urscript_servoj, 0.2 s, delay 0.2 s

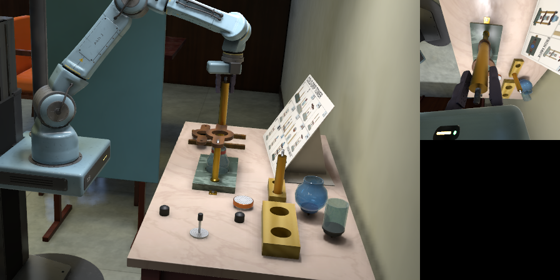R joints -32 32 -31 80 -9 87 46, 597 119 267, 0 0 -100, 95 31 0, 34. Torso joints 417. Camera 670 -1548 702, -7 94 -35, 99 10 7
servoj([-0.5499, 0.5505, -0.5352, 1.3878, -0.1621, 1.5197, 0.8099])
rq_move(135)
set_torso([0.417])

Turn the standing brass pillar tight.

servoj([-0.4246, 0.4972, -0.2878, 1.4217, -0.2815, 1.4735, 0.0212])
